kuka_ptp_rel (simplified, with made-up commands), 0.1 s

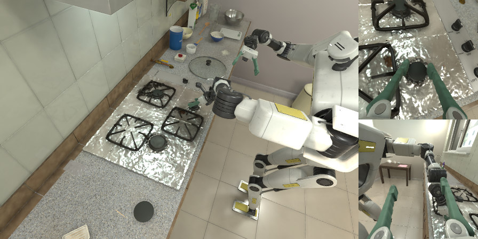R joints 64 52 -27 116 -52 42 -132, 453 -130 337, -15 99 -7, 96 16 24, 124. L joints 115 5 -116 85 -44 -31 -33, 683 -19 38, 59 -20 -79, -32 -95 0, 52. Torso joints 489. Camera 411 907 991, 24 -60 -76, -90 -44 7

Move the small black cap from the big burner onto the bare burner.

L: PTP_REL {A1 0.09, A2 0.04, A3 0.07, A4 0.14, A5 -0.13, A6 -0.01, A7 0.10}
L: GRIP(46.4)
